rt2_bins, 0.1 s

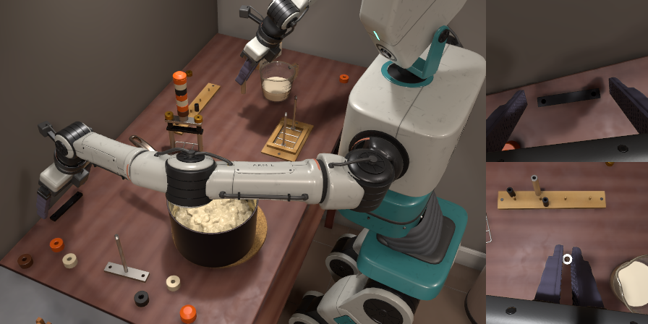R 527 -111 144, 45 -1 -89, -3 -100 0, 12. L 711 427 42, 44 1 -90, 4 -100 0, 118. Base. Camera -90 881 941, 38 -61 -69, -85 -53 0

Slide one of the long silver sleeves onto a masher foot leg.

0 112 136 133 128 128 128 255 128 128 128 128 128 128 19 128 128 128
